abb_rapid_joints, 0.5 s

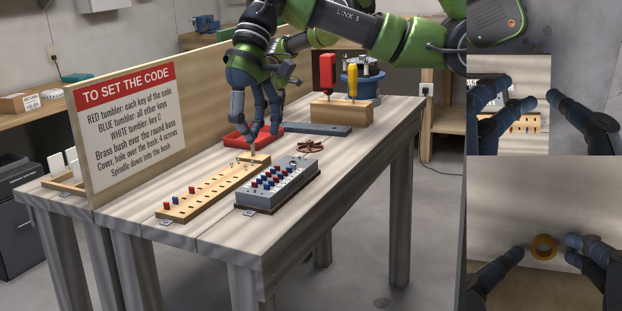R joints 40 19 54 -41 -51 -101, 462 -603 19, 10 -4 -99, 11 99 -3, 45, tips 0 -31 145, 12 30 146, -12 30 146. L joints 4 -17 131 -34 -91 -128, 367 302 232, 0 0 -100, 44 90 0, 23, tips 0 11 145, 12 -45 149, -12 -15 147. Torso joints 776. Base. Camera 197 1098 490, 24 -91 -34, -97 -22 -10
T_ROB_R: MoveAbsJ [39.6,19.3,53.6,-41.1,-50.9,-100.6], vmax, fine, tool0;
T_ROB_R: g_MoveTo 44.6;
T_ROB_R: Set_thumb [0.0,-31.3,145.3];
T_ROB_R: Set_index [11.5,30.4,146.1];
T_ROB_R: Set_middle [-11.5,30.4,146.3];
T_ROB_L: MoveAbsJ [4.2,-16.8,131.3,-33.7,-91.3,-128.1], vmax, fine, tool0;
T_ROB_L: g_MoveTo 23.1;
T_ROB_L: Set_thumb [0.0,10.7,145.3];
T_ROB_L: Set_index [11.5,-44.6,148.9];
T_ROB_L: Set_middle [-11.5,-14.5,146.6];
Set_torso [775.8];
Set_base [0.0,0.0,0.0];

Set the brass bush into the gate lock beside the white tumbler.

T_ROB_R: MoveAbsJ [39.6,19.3,53.4,-41.2,-50.8,-100.5], vmax, fine, tool0;
T_ROB_R: g_MoveTo 31.2;
T_ROB_R: Set_thumb [0.0,-23.3,145.2];
T_ROB_R: Set_index [11.5,24.8,146.1];
T_ROB_R: Set_middle [-11.5,23.5,146.2];
T_ROB_L: MoveAbsJ [4.1,-16.8,131.3,-33.7,-91.3,-128.1], vmax, fine, tool0;
T_ROB_L: g_MoveTo 20.9;
T_ROB_L: Set_thumb [0.0,11.3,145.5];
T_ROB_L: Set_index [11.5,-38.8,147.0];
T_ROB_L: Set_middle [-11.5,-14.4,146.6];
